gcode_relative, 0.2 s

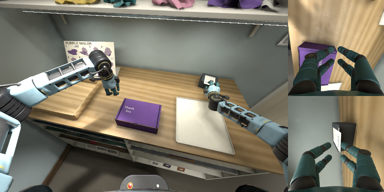R 670 -473 103, 89 -38 -26, -23 12 -97, 21, tips 18 -19 131, 19 19 131, -19 19 131, -19 -19 131. L 547 169 179, 22 0 -97, 97 0 22, 7, tips 19 11 131, 19 -12 131, -19 -12 131, -19 12 131. Base. Head 0 49. Camera 132 -1 610, 66 0 -75, 0 -100 0

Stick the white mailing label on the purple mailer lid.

T1 G91 G1 X11.1 Y-6.4 Z-10.4
T2 G91 G1 X0.0 Y0.0 Z0.0 A0.0 B0.0 C0.0 S7.7
